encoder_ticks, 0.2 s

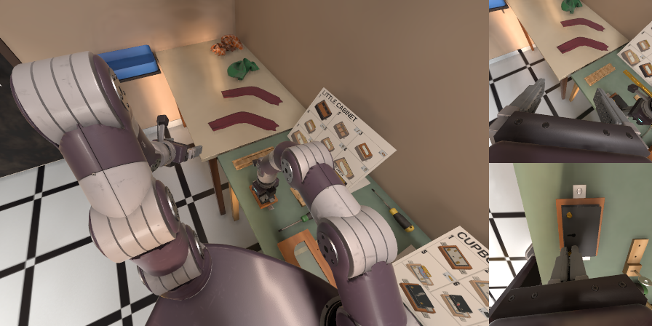R joints -36 57 24 70 0 30 164, 432 81 55, 0 0 -100, 79 -61 0, 8. L joints 44 6 19 137 128 36 15, 396 366 311, 75 7 -66, 5 -100 -5, 94. Torso joints 795. Base. Camera 12 25 862, 56 19 -81, 32 -95 0
1638,2692,2321,2842,2044,2387,3911,8,2546,2120,2260,3609,3501,2460,2216,94,795,0,0,2048

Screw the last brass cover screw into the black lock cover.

1638,2691,2321,2842,2047,2386,3909,0,2546,2120,2260,3609,3500,2460,2216,94,795,0,0,2048
